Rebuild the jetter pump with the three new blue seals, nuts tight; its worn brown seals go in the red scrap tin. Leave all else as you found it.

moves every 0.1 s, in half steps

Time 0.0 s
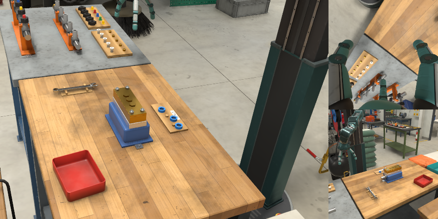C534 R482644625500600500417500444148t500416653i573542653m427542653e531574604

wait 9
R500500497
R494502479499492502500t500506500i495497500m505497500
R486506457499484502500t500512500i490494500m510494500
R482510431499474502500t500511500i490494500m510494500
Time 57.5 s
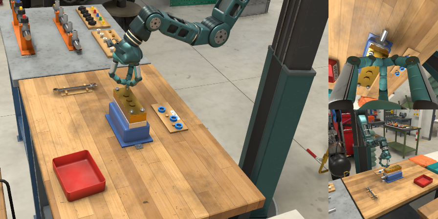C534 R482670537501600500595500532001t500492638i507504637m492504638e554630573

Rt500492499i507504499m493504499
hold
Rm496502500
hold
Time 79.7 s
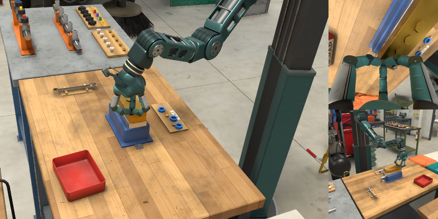C534 R489674501508599513586487550008t500488636i511506636m489506636e545631547

R501506498499474502500t500508494i491494493m509495493
hold
Rt500509494i489493492m510494493
Rt500507495i491495494m508495494
Rt500502498i497498498m503498498
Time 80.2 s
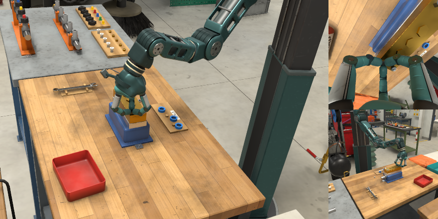C534 R489674501507599513583487554008t500488636i511506636m489506636e545632548

R501504498499504502500t500499500i501500500m499500500
R501504498499520502500t500498500m499501500
R500504500500540500500t500498500i502501500m498501500
R500504500500574500500t500498500i502501500m498501500
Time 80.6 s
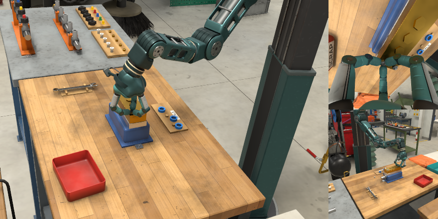C534 R489675501510599510593487533012t500486636i512507635m488507635e545631547

R500502500502602501500
R500500500502614501500t500499500
R500500500500618500500
R500500500500618500500
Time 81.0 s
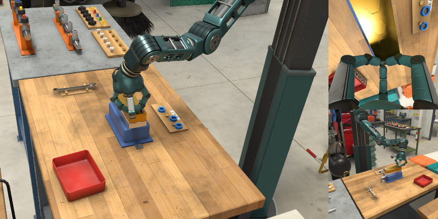C534 R489675501515599500586487451013t500485635i513507635m487507635e542623541

R499500502502618501500t500499501
R500502500502618501500i501501501
R498502499502610501500
R499500502500568500500t500500501
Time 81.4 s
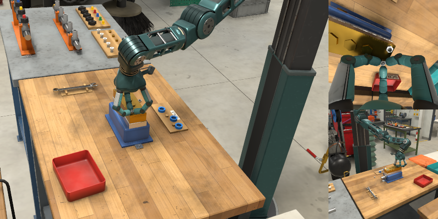C534 R489674500509599490523488403014t500485635i513508635m487508636e534609536

R502502504500524500500
R503504503500504500500
hold
Rt500498501
